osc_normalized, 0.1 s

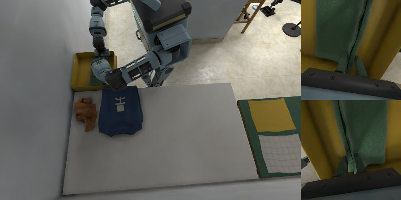R 393 -139 51, 9 -2 -100, 96 -25 9, 24. L 444 33 51, 9 -3 -100, -96 26 -9, 24. Base. Camera 312 708 1114, -13 -33 -94, -93 36 1

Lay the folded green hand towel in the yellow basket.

[-0.013, 0.006, 0.074, -0.003, 0.009, 0.002, 0.56, -0.014, 0.003, 0.074, 0.002, 0.009, 0.001, 0.56, 0.000, 0.000, 0.000]
